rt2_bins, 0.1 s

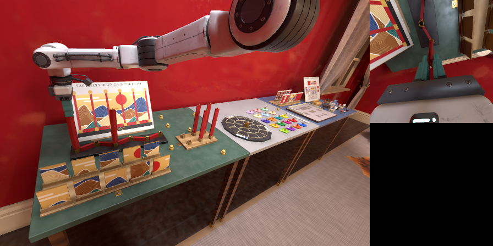R 878 343 215, 0 -1 -100, -100 8 0, 15. Base. Camera 110 303 570, 72 -51 -47, -52 -85 13

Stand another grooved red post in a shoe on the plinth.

0 128 128 125 128 128 128 255 128 128 128
